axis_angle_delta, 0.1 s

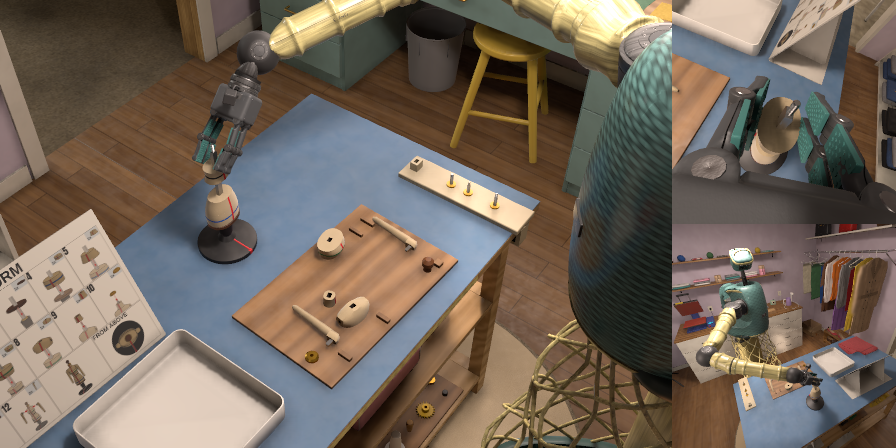R 829 -325 250, 34 67 -66, 89 -45 1, 41. Base. Camera 445 940 1400, 8 -69 -72, -100 -9 -2

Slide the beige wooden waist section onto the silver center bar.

position: 0.0 0.1 -3.3; rotation: -0.41 -0.72 -0.56 0.2; gripper: 3.1
base: 0.0 0.0 0.0
